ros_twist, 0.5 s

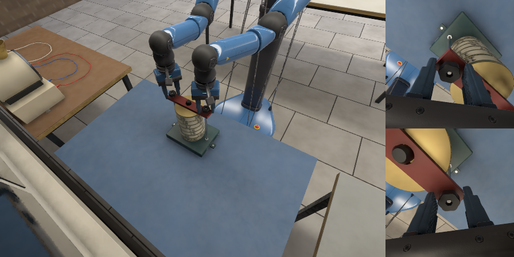R 686 -126 255, 0 0 -100, 84 -55 0, 42. L 685 44 254, 0 0 -100, 54 -84 0, 42. Base. Camera 1089 318 800, -44 -39 -81, -58 81 -8

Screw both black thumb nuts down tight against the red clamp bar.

right_twist: {linear: {x: 0.001, y: 0.000, z: -0.001}, angular: {x: 0.00, y: 0.00, z: 2.00}}
right_gripper: {position: 0.042}
left_twist: {linear: {x: 0.000, y: 0.000, z: 0.000}, angular: {x: 0.01, y: 0.01, z: 2.00}}
left_gripper: {position: 0.042}
cmd_vel: {linear: {x: 0.000, y: 0.000}, angular: {z: 0.000}}
